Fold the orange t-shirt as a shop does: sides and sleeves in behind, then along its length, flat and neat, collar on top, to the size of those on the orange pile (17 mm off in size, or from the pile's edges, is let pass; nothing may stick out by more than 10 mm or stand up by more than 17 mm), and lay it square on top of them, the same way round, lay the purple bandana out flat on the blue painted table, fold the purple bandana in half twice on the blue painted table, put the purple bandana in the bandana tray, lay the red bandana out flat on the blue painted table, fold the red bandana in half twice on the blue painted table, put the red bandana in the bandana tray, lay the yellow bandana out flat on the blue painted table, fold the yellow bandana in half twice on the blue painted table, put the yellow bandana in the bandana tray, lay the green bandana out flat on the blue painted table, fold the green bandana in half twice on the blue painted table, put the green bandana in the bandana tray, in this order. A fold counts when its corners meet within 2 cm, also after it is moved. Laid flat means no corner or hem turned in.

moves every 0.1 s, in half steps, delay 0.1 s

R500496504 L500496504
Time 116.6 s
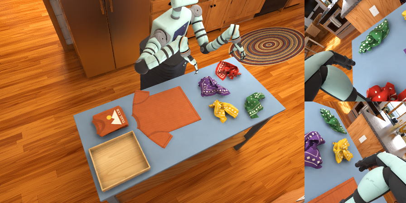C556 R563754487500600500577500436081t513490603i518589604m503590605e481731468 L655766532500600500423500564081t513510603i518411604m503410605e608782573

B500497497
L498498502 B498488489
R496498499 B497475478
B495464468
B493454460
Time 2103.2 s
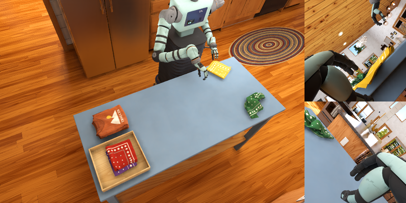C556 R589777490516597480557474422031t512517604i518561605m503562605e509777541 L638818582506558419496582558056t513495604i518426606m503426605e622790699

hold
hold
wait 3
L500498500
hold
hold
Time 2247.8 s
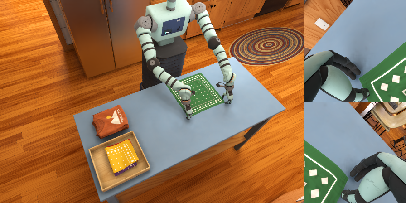C556 R562814433496599512534513407029t513518604i518560605m503560605e500757499 L637815467489597520451477584029t513482604i518440605m503440605e611747547

hold
hold
hold
R500496504
R502496504
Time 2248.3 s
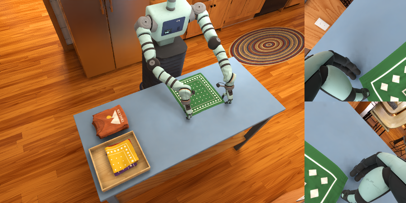C556 R562814433496599512534512407029t513518604i518560605m503560605e500757499 L637815467489597520451477584029t513482604i518440605m503440605e611747547

hold
hold
hold
R497492504498500500500t500498500i500502500m500502500 L499490506496500497500t500502500i500498500m500498500
R495486505496500500500 L499484508491500495500
R495480507494498499500i500502500 L500478514487500494500
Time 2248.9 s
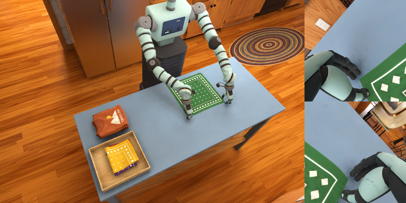C556 R563814433496599512535512407030t513518604i518560605m503560605e500757499 L636814466489597520451477584029t513482604i518439605m503440605e615749549

R495474509492498497500 L498474516483502492500
R491472509492498497500 L496474517481502490500
R489474507492498497500t500497500i500503500m500503500 L496474517483502490500t500503500i500498500m500497500
R487478512491496495500 L494476519485506494500t500504500i500497500e536500532
R484478518491494495500t500497500i500503500 L493476523487510496500m500497500
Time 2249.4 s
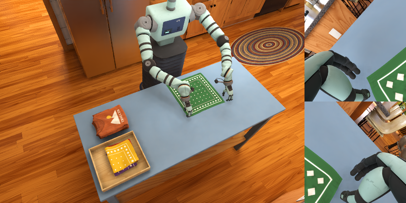C556 R561808434498600504536504407034t512516604i518563605m503563605e492758497 L637809469498600504450496587034t513484604i518437605m503437606e633754562

R479476527491492495500 L490476533487510496500
R474476537489492493500 L487476544487510496500
R469476546489490493500 L482476553487512496500
R464474551489490493500 L479476559487512496500
R463474555489490493500 L480474563487510496500
